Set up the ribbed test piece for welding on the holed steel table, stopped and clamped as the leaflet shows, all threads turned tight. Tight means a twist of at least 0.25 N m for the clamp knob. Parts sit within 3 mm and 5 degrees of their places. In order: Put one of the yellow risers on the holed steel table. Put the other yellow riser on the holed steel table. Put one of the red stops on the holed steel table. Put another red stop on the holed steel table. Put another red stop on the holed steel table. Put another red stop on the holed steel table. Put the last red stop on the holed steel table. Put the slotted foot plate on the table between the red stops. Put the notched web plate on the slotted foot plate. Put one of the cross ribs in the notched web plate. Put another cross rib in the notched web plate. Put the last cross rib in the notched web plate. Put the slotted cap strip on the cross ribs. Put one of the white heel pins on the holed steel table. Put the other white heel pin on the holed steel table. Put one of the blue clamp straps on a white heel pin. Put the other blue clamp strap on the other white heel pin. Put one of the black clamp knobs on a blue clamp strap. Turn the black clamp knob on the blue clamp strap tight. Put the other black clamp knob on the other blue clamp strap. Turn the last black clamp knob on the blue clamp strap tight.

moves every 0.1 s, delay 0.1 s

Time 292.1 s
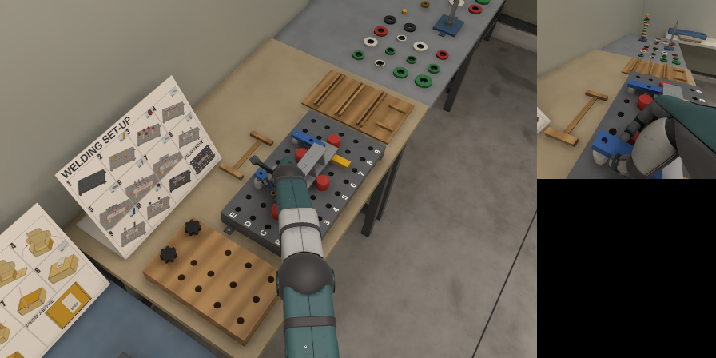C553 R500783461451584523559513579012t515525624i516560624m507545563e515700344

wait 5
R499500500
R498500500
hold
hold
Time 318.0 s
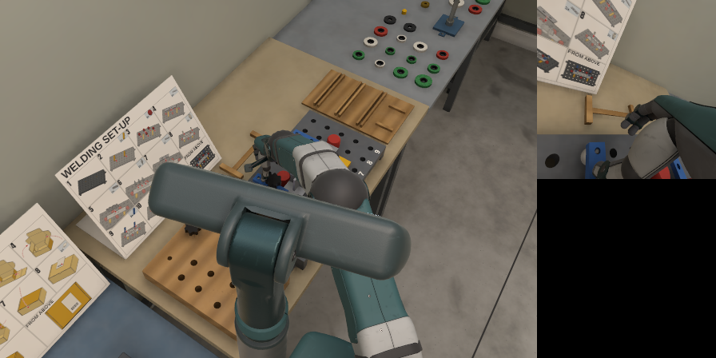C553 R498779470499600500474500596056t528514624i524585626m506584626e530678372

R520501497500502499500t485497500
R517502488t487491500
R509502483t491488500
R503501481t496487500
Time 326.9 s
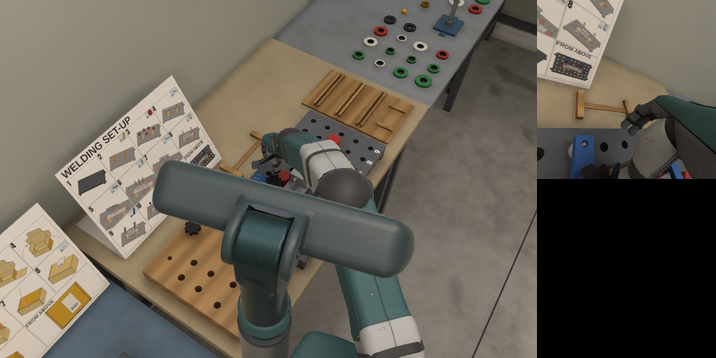C553 R503780470500600500476500597054t507515624i524585626m506584626e532677372

R507500483t502492500
R499500482500499500500t504494500
R491499484500498500500t507498501
R489500487500496499500t508500501i500496500m500495500
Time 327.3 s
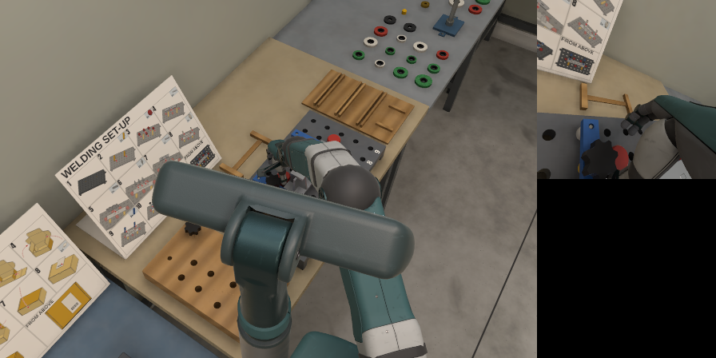C553 R504780463500600500476500597063t507507624i524585626m506584626e532671369

R493499492501493496500t507500501
R497500494502489493500t505500501i500496500m500495500
R499500494503486491500t503501500i500500499m500500499
R500500493504485490500t502510500i499496500m500496499
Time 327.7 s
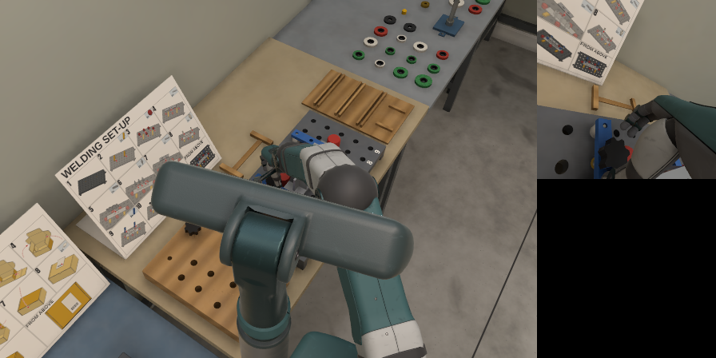C553 R502780460505600502466500594060t514505625i524581626m506580626e531670368

R500499493505486491500t501521498i499492499m500492498
R500500494505488492500t500504499i500498500m500499500
R500500495504491494500t499500500i500499500m500500501
R500500497502494496500t499498500i501503500m500504501
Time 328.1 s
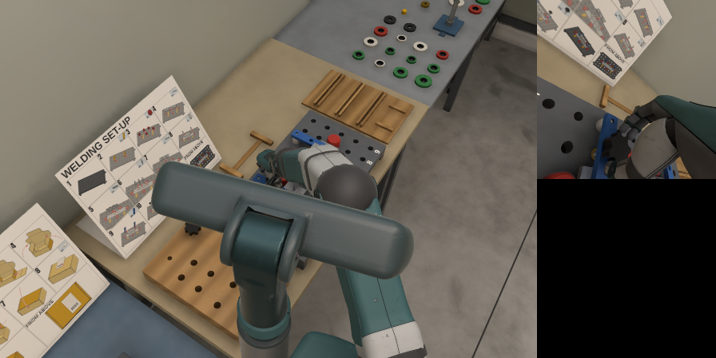C553 R502780458518598511447500585045t515516624i523576625m506576624e530668367

R500500498501497498500
Rt500501500
hold
Rt500506500i500495500m500495500
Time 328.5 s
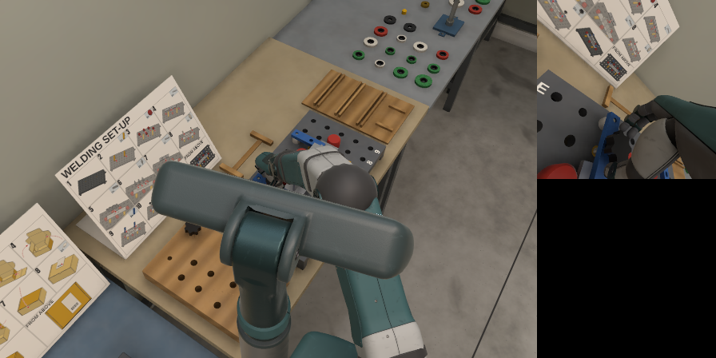C553 R502780457520597514444500583048t515515624i524578625m506578625e530667366

hold
hold
Rt500504500i500496500m500495500
Rt500499500i500496500m500495500
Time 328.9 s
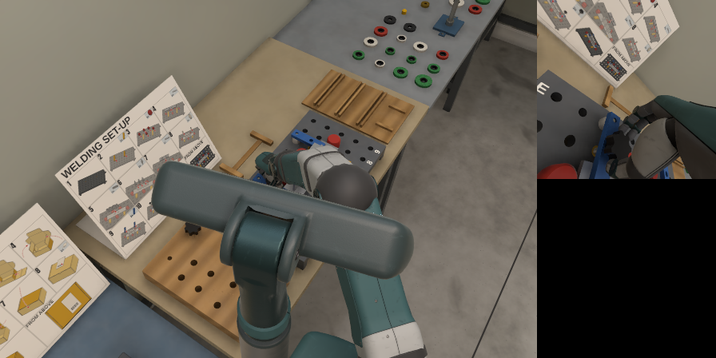C553 R502780457520597514444500583039t515519624i524573625m506573625e530667366

Ri500496500
Rt500501500i499500500m501500500
Rt501514498i499496499m500496498
Rt502524495i499490498m500490497
Rt503529491i499486496m499487495
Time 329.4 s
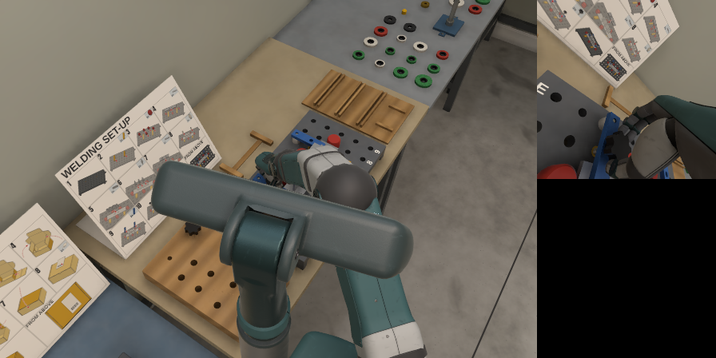C553 R502780457520597514444500583035t515521624i524571625m506570625e530667367

R500499500499501501500t503527492
R500499501498505503500t503528491i498485496m499486495
R501499502496510506500
R502499502495513509500
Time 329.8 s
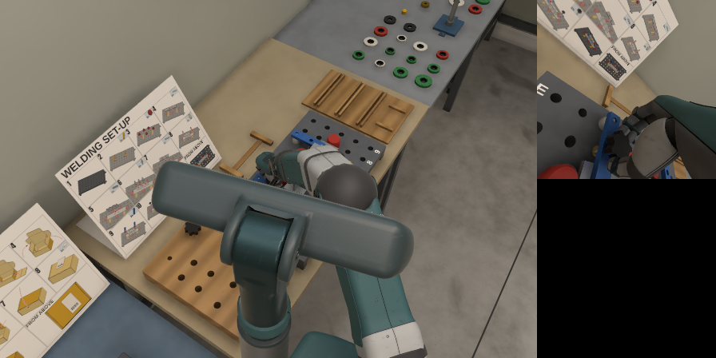C553 R502780457518598512446500584033t514522624i524570625m506569625e530667367

R502499502495515510500
R503499501496516510500
R503499501496516511500
R503499501497516511500
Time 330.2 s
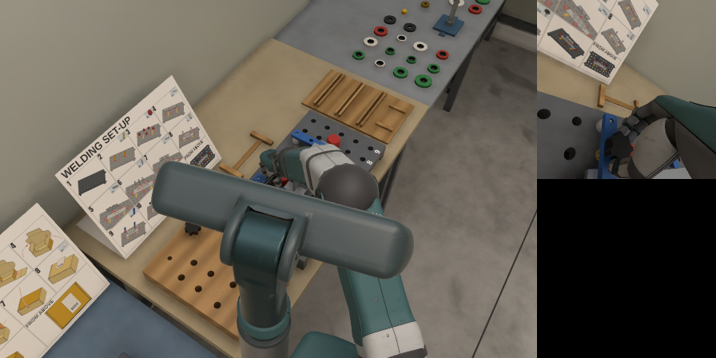C553 R502780457505600502466500594032t512522624i524569625m506569624e531668367

R503499501497516511500t507529492
R503499500498516511500
R503500500498516511500t509529492
R503500500499515511500
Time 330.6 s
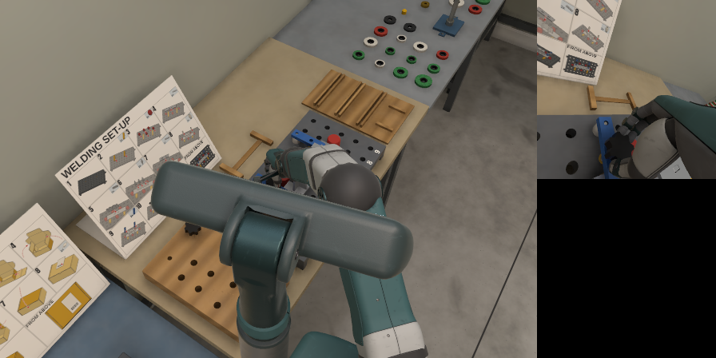C553 R503779457489599499488500599032t511521624i524569625m506569624e532667367

R503500499499513510500
R502500499500510508500t510530491
R502500499500507505500
R501500500500504503500
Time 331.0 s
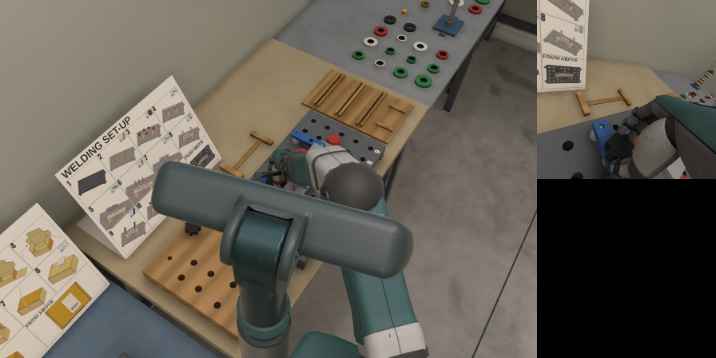C553 R503779457478598501503500600032t510522624i524568625m506569624e533667367

R501500500t512529491
hold
hold
Rt509520496i498491498m500491498
Rt502505500i499498500m500498500
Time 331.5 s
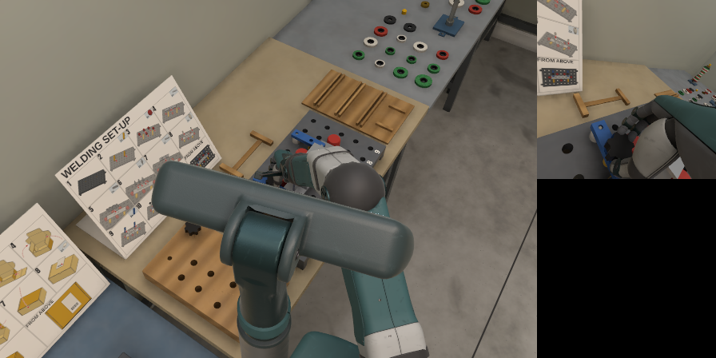C553 R503779457476597502506500600033t510521624i525569625m506570625e533667367

Rt500498500i500501500m500501500
Rt500497500i500503500m500503500
Rt501494500i500507500m500507500
Rt503493500i500509500m500509500
Rt504496500i499506500m501506500
Rt504499500
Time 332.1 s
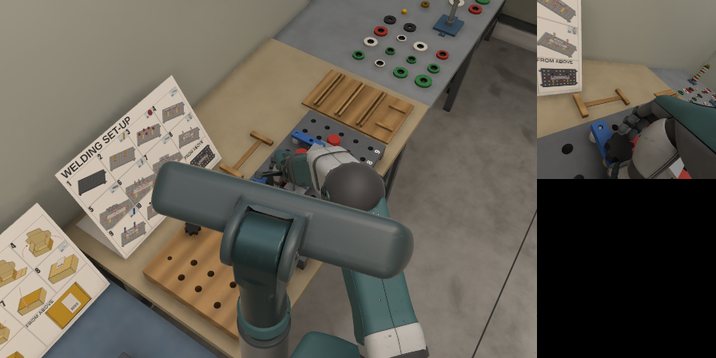C553 R503779457476597502506500600048t512514624i525577625m506578625e533667367

R500500500500499499500
R499500500500494496500
R499499500500490492500t501501500
R498499500500487490500
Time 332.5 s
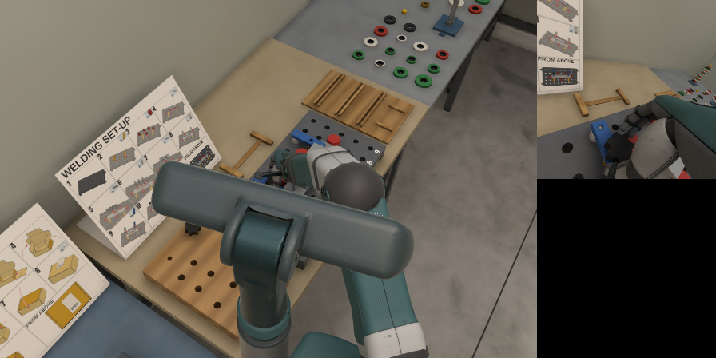C553 R503780457478598501503500600049t515514624i524578625m506579625e533667367

R498499500501485489500
R498500500502484489500
R498500500502485489500
R498500499502485489500
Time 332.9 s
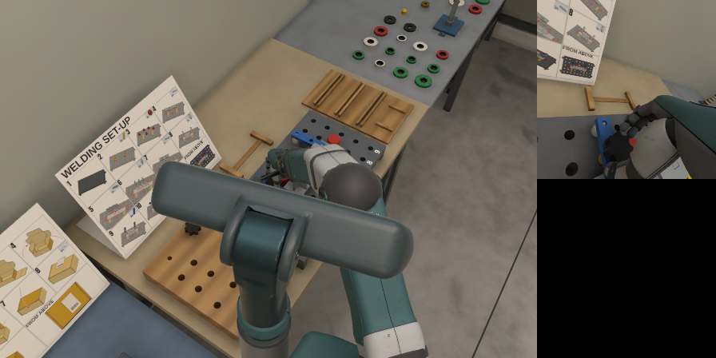C553 R503779457493600499483500599048t515515624i524578625m506579625e532668367

R498499499503485490500
R498500499504484490500
R498500499505485490500
R498500499505486491500
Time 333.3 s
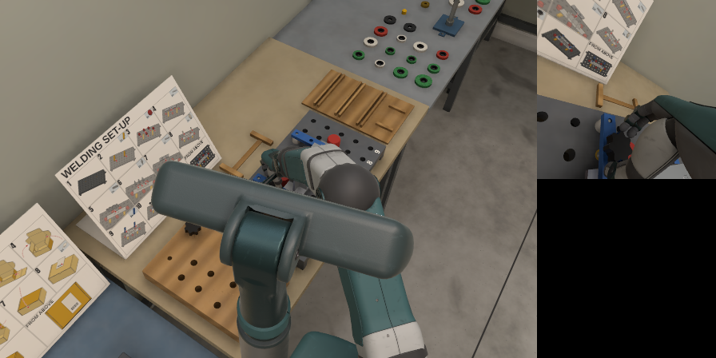C553 R503779457510599504459500591048t515515624i524578625m506579625e531668367

R498500499504488492500
R499500499503490494500
R499500499503493496500
hold
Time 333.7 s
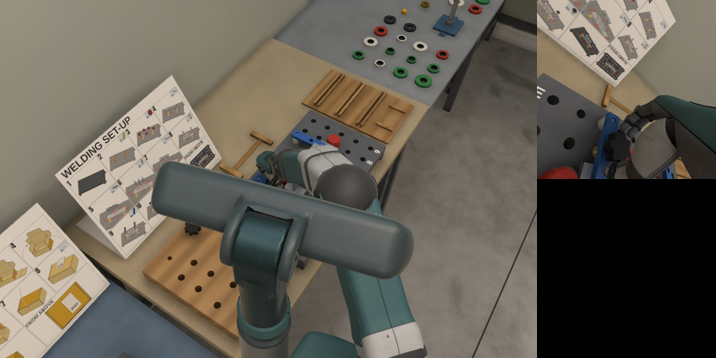C553 R502779457519597512445500583048t515515624i524578625m506579625e530667367

hold
R500500500500500500500t500502500i500498500m500498500
Rt500505500i500495500m500496500
Rm500496500
Rt500504500i500495500m500496500
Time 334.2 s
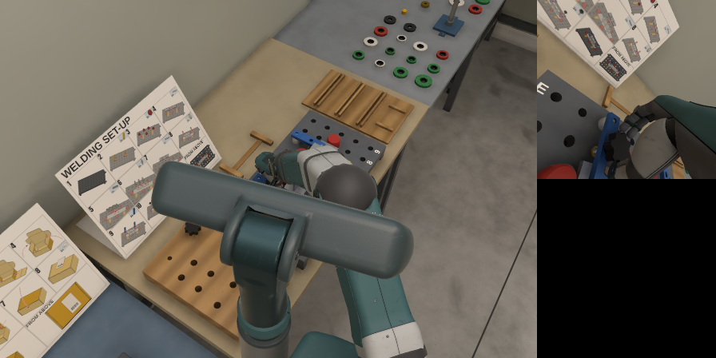C553 R502779457520597514443500582045t515517624i524577625m506577625e530667367

Rt500499500i500495500m500496500
Ri500495500m500496500
Ri500495500m500496500
Ri500500499m500496500
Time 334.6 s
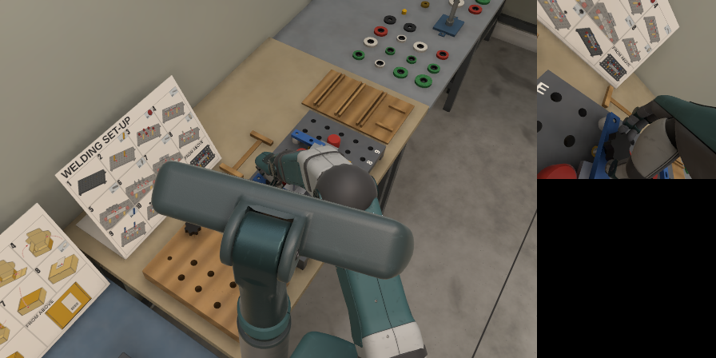C553 R502779457520597514443500582038t515517624i524570626m506570625e530667367

Rm500496500
R501500499i500501500m500496500
Rt500508499i500495500m500498499
Rt501516498i499491499m500494498
Rt502524495i499487497m499490496
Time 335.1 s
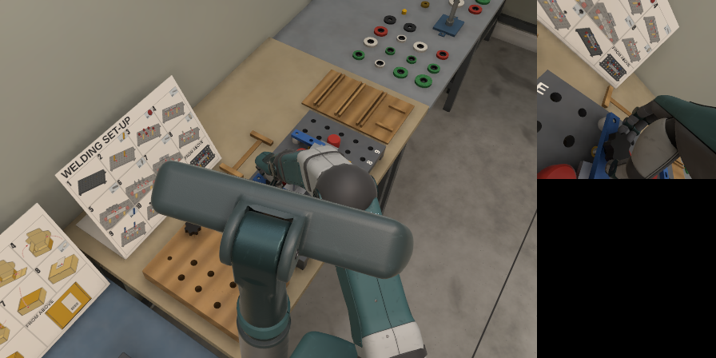C553 R502779457520597514443500582035t515520624i524570626m506569625e530667366

R501500500498503502500t502519496i499489497m499491497
R501499501496508505500t502519496i498487497m500489497
R502499501495512508500t502520495
R502499501495514509500t504523494i498486497m500488496
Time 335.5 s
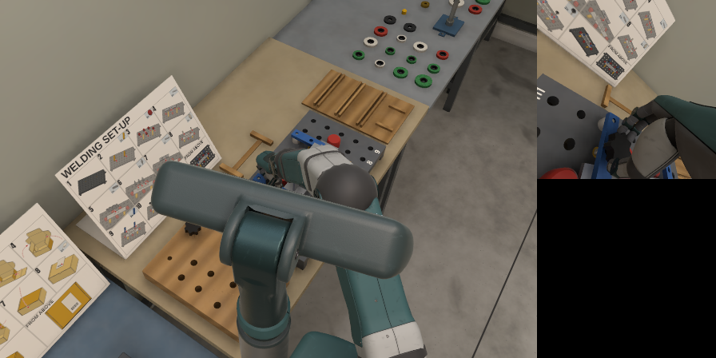C553 R502779457515599508452500588033t513521624i524569625m507569625e530668367

R503499501496515510500t505527493i498485496m499486495
R504499501496516511500t508528492m499485495
R504499501496516511500t510529492
R505500501496516511500
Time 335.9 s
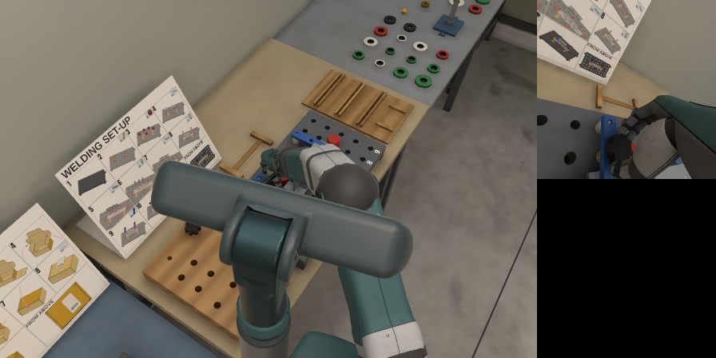C553 R502779457503600501469500595032t509521624i525567625m507569625e531668367

R505500500497516511500t513529492
R505500500498517511500
R504500499498516511500t515529492
R504500499499515511500
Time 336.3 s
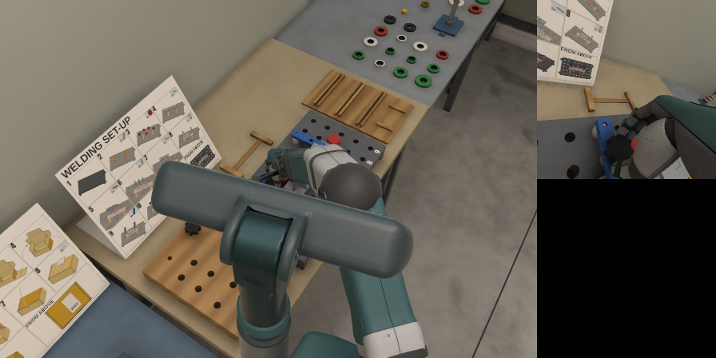C553 R502779457486599499493500600032t507521624i525567626m507569625e532667367

R504500499500512509500t517529491i497486495m498484494
R503500499500509507500
R502500500500506504500t519528491i496485495
R502500500
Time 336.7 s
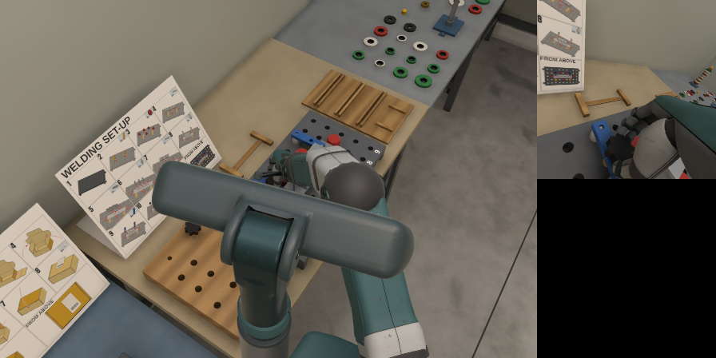C553 R503779457476597501505500600031t507522623i525568626m506569625e533667367

hold
Rt520528491
Rt513526494i497486496m499485495
Rt506512498i499494498m500493498
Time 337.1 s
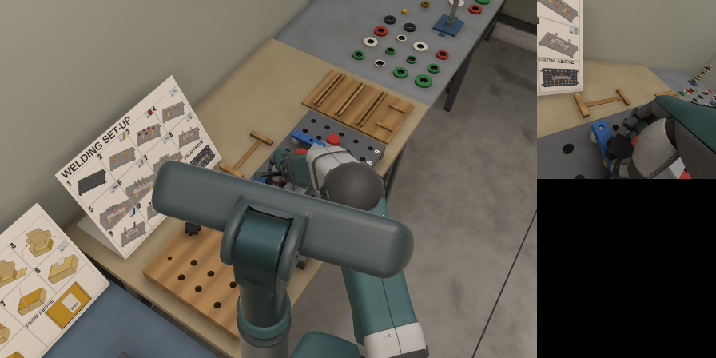C553 R503779457476597502505500600032t511521624i524568626m506569625e533667367

Rt497500500i500501500m500501500
Rt498498500i500503500m500502500
Rt499496500i500505500m500504500
Rt502492500i500510500m500508500
Rt505493500i499510500m500508500
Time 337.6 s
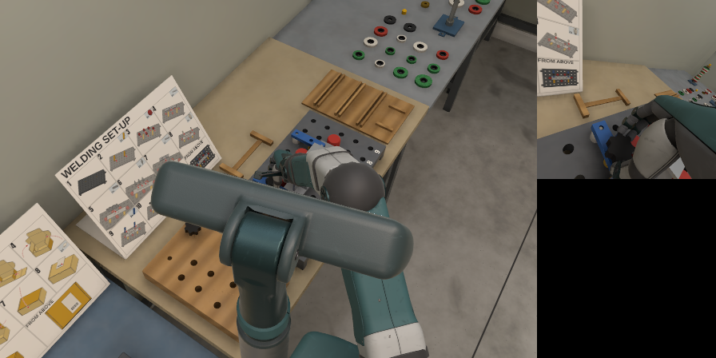C553 R503779457476597502506500600038t508519624i525571626m506572625e533667367

Rt505497501i499505500m500504500
R500500500500500500500t504501501
R500500500500497497500
R499499500500492494500
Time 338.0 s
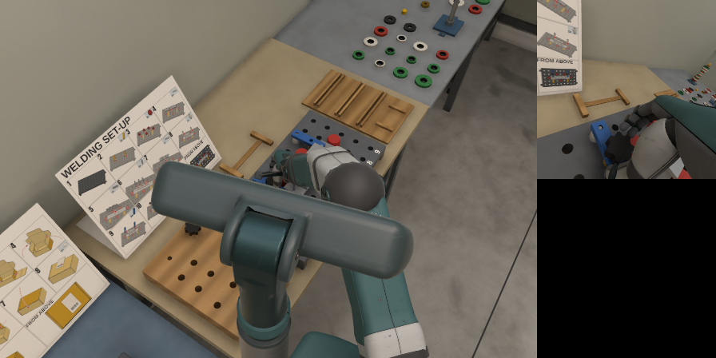C553 R503779457476597502506500600051t513514624i524579626m506579625e533667367

R498499501500488491500t501501500
R498499501500486490500
R498500500501485489500
R498499500502484489500
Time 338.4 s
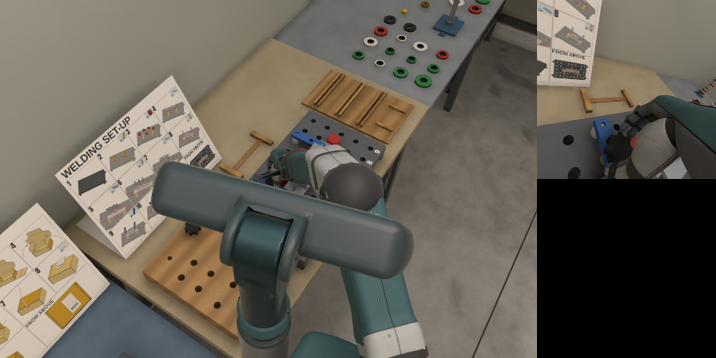C553 R503779458489599499489500599049t515515625i524579626m506579625e532668367

R498500499503484489500
R497500499503485490500
R498500499503485490500
R498499499504485490500
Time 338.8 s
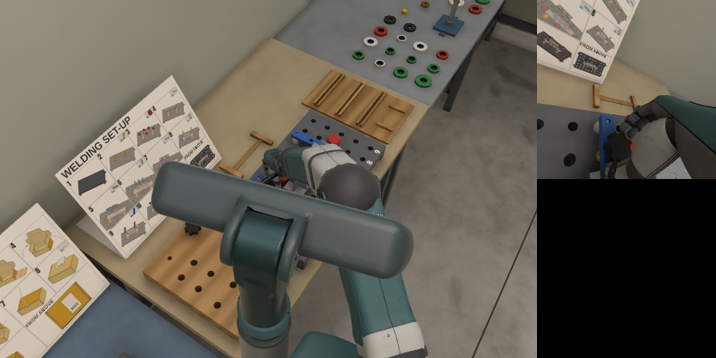C553 R502779457504600502467500594049t515515625i524579626m506579625e531668367

R498500499505485490500
R498500499505486491500
R499500499504489493500
R499500499503492495500
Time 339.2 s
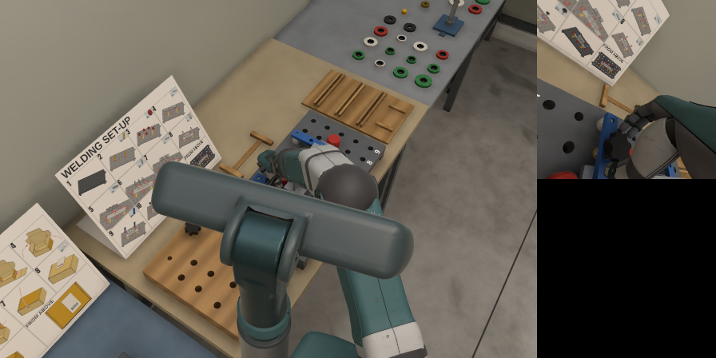C553 R502779457516598509450500587049t515515625i524579626m506579625e530668367

R500500499502495497500
R500500499
hold
Rt500503500i500497500m500497500
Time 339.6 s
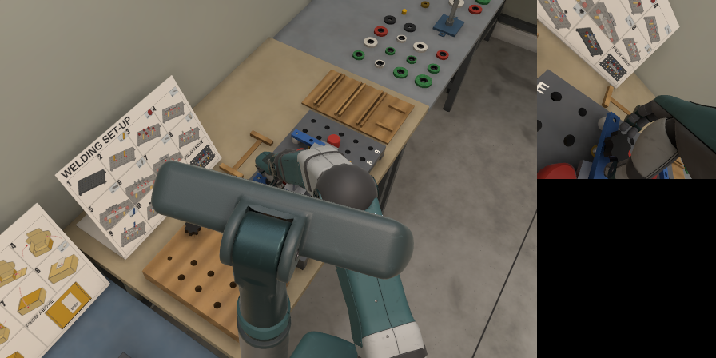C553 R502779457520597514443500582049t515515625i524579626m506579625e530667367

Rt500505500i500495500m500495500
Rt500505500i500494500m500495500
Rt500505500i500494500m500495500
Rt500500499i500494500m500495500
Ri500494500m500495500
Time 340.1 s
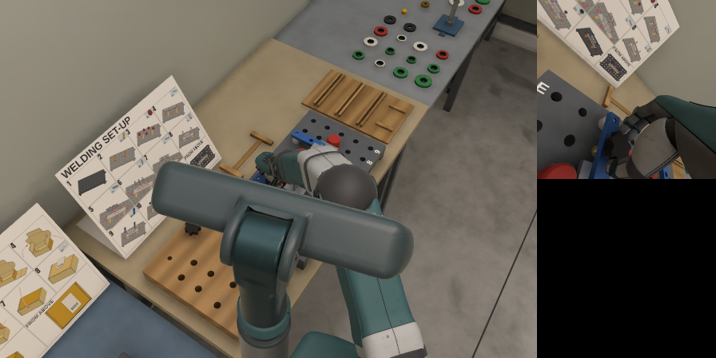C553 R502779457520597514443500582038t515519625i524572626m506572625e530667366

Rt500499500i500499500m500495500
Rt501508499i500496499m500497499
Rt502520496i499491497m500494497
Rt503530492i498486496m500489495
Rt503529492i498485496m500488495
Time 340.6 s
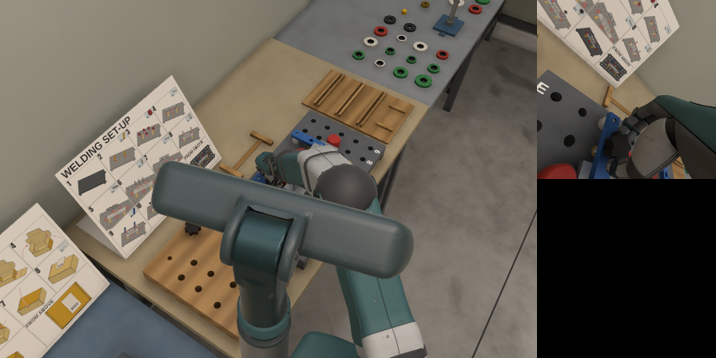C553 R502780457520597514443500582034t515521624i524570625m506569625e530667367

R500499500499503502500t502529492i498484496m500487496
R501499501497508505500
R501499501495512508500
R502499501495514509500
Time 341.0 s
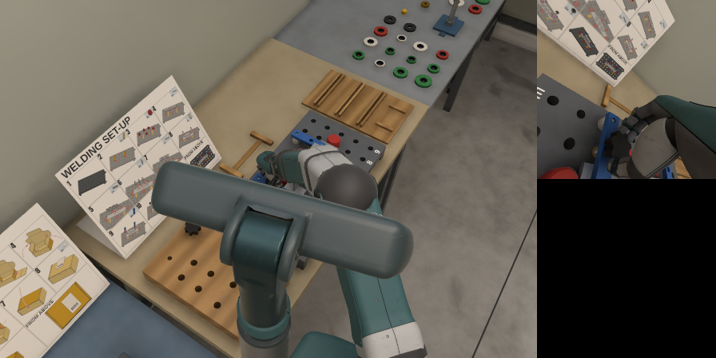C553 R502779457516598510449500586033t514521624i524569626m506569625e530667367

R502499501495515510500
R503499501496516511500t508529491i497486496m499487495
R504499501496516511500
R504499501497516511500t512529492
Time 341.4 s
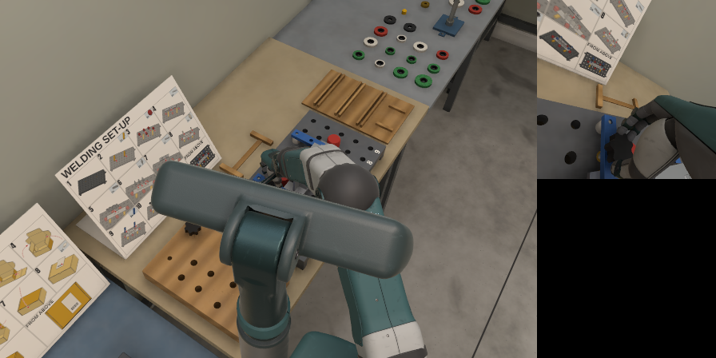C553 R502780457503600501469500595032t508522624i525567625m506569625e531668367

R505499501497516511500t514528492m499486495
R505499501498516511500t517528492
R506499501499516511500t519528492
R506500500499515511500t520529492
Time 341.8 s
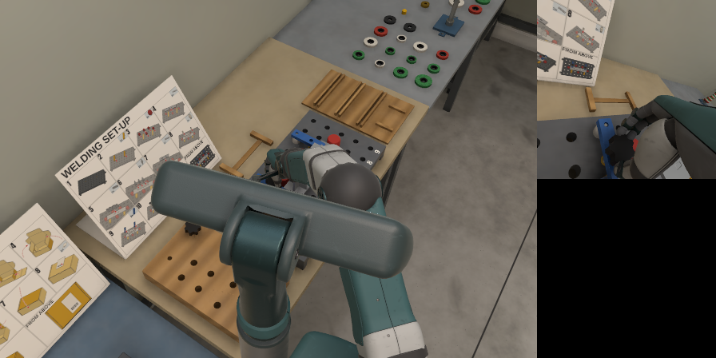C553 R502779457488599499490500599031t504523623i525567625m506570625e532668367

R505500500499513509500t521529492i497486496
R505500500500510507500t522529491i497486495
R504500500500506504500t523529491
R503500500500503502500
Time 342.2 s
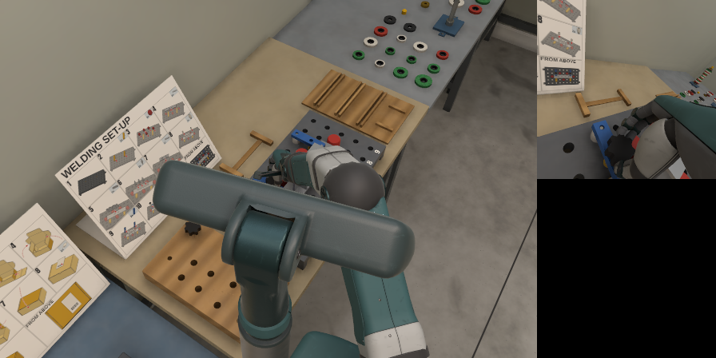C553 R502779457477597501504500600031t505523623i525568626m506570625e533667367

hold
hold
R500500500500500500500
Rt524528491i496484495m499485494
hold
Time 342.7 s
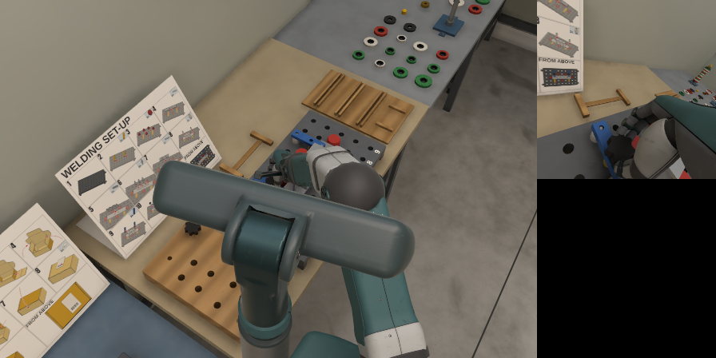C553 R503779457477597501504500600031t505523623i525568625m506570625e533667367

hold
Rt513522495i498488496m499488496
Rt507507499i500496499m500496499
Rt500499500i500501500m500501500
Rt501497500i500503500m500503500
Rt502495500i500505500m500505500
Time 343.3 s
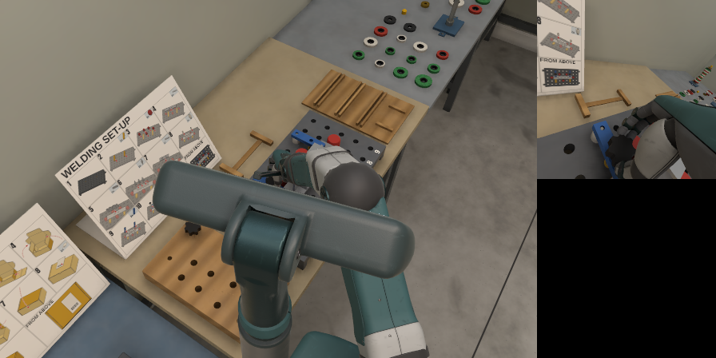C553 R502779457476597501505500600034t503522623i524569626m506572625e533667367

Rt507488501i500514500m500512500
Rt510490501i500511500
R502500500t508494501i500507500m501505500
Rt505499501
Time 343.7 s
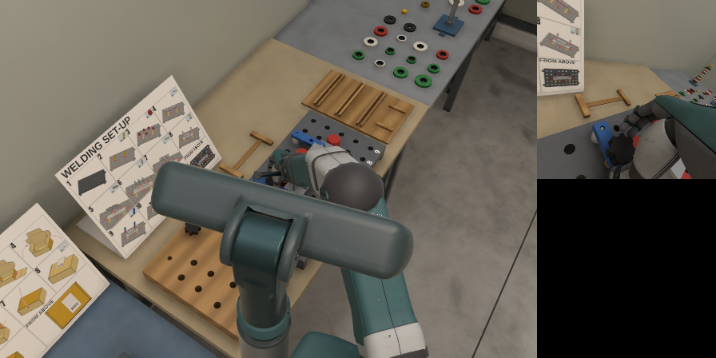C553 R502779457476597501505500600056t511511624i524581626m506583625e533667367

Rt503501501
R500497499m500499500
R497484498
R492472495500498500500
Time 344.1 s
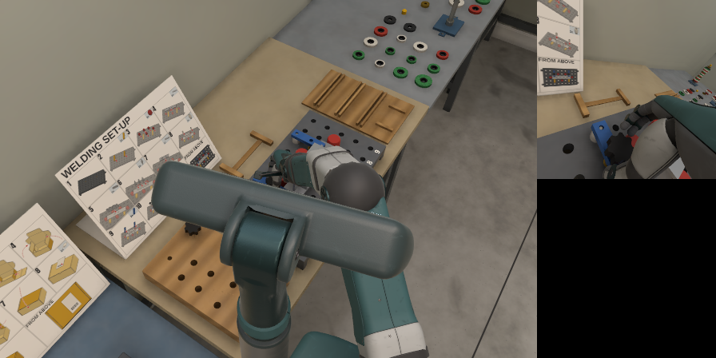C553 R503778457476597501505500600055t515512625i524582626m507582625e533665366

R476479486500492497500
R459495477500485495500
R449505474500482493500
R448507473501482494500
